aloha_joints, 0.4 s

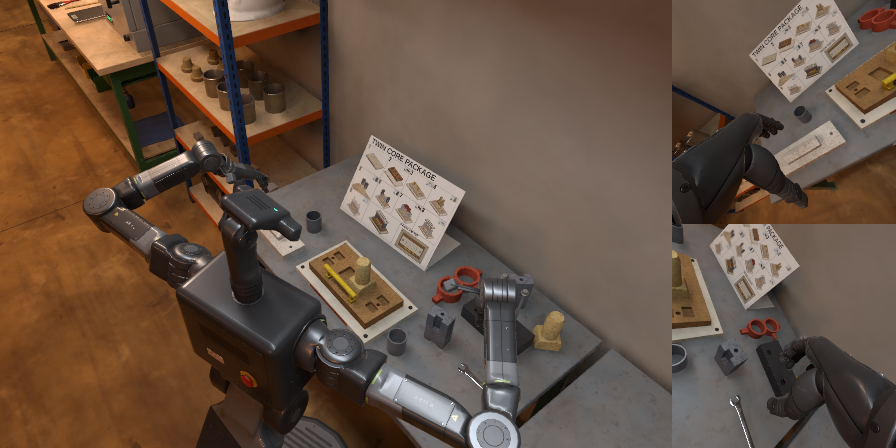R joints 86 91 -72 117 91 -66 9, 394 -389 1101, 0 0 -100, 95 31 0, 56, tips 15 11 125, 23 83 126, 6 82 126, -10 40 66, -21 39 60. L joints 68 91 -54 117 91 -65 10, 395 390 1098, 1 0 -100, -95 31 -1, 96, tips 15 12 123, 21 -106 124, 4 -106 125, -13 -107 122, -28 -104 102. Torso joints 342. Base. Camera -483 -566 2185, 59 42 -69, 58 -82 0
[1.188, 1.590, -0.944, 2.043, 1.581, -1.131, 0.167, 1.00, 0.015, 0.012, 0.123, 0.021, -0.106, 0.124, 0.004, -0.106, 0.125, -0.013, -0.107, 0.122, -0.028, -0.104, 0.102, 1.507, 1.586, -1.249, 2.038, 1.583, -1.152, 0.159, 0.58, 0.015, 0.011, 0.125, 0.023, 0.083, 0.126, 0.006, 0.082, 0.126, -0.010, 0.040, 0.066, -0.021, 0.039, 0.060, 0.342, 0.000, 0.000, 0.000]

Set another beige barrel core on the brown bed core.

[1.187, 1.586, -0.945, 2.038, 1.580, -1.131, 0.164, 1.00, 0.015, 0.012, 0.123, 0.021, -0.106, 0.124, 0.004, -0.106, 0.125, -0.013, -0.107, 0.122, -0.028, -0.104, 0.102, 1.508, 1.581, -1.249, 2.036, 1.580, -1.154, 0.162, 0.58, 0.015, 0.012, 0.125, 0.024, 0.084, 0.126, 0.006, 0.082, 0.126, -0.010, 0.041, 0.066, -0.021, 0.039, 0.059, 0.342, -0.026, -0.054, 0.194]
